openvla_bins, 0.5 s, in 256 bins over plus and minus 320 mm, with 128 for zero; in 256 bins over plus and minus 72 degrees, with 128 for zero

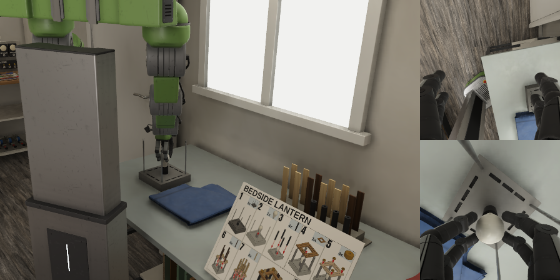R -205 75 1853, -4 94 34, 18 -33 93, 34, tips 19 -25 145, 18 25 146, -18 25 146, -18 -25 146. L -591 -169 1829, -3 94 34, 87 -14 47, 126, tips 18 74 147, 18 -74 147, -18 -74 147, -18 74 147. Base. Camera 826, 4 -94 -34

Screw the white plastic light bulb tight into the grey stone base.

128 128 128 132 38 96 78 128 127 128 128 129 128 128 128 128 128 127 128 128 128 128 128 128 128 255 128 128 128 128 128 128 128 128 128 128 128 128 128 128 128
